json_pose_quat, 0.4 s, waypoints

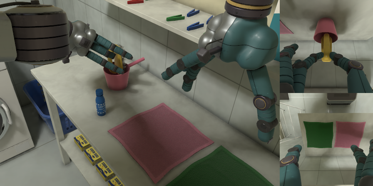R 788 -271 351, 0 0 -100, 0 100 0, 202, tips 0 -119 232, 37 164 206, 0 116 235, -37 164 206. L 861 384 198, 77 -1 -64, 1 100 1, 19, tips 0 26 231, 37 -124 232, 0 -21 234, -37 -124 232. Camera 321 -528 753, 50 63 -60, 79 -62 1
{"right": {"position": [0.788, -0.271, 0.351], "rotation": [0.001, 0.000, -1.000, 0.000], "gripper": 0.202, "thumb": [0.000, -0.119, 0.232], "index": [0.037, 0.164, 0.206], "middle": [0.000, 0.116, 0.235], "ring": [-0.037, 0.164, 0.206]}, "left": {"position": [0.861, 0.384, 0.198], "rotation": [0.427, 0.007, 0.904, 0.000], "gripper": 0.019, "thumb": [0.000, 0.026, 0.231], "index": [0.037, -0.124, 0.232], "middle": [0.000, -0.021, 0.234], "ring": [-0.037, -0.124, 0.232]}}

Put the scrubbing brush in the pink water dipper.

{"right": {"position": [0.788, -0.270, 0.350]}, "left": {"position": [0.861, 0.384, 0.156], "rotation": [0.423, 0.006, 0.906, 0.001], "gripper": 0.004, "thumb": [0.000, 0.005, 0.222], "index": [0.037, -0.125, 0.232], "middle": [0.000, 0.013, 0.217]}}
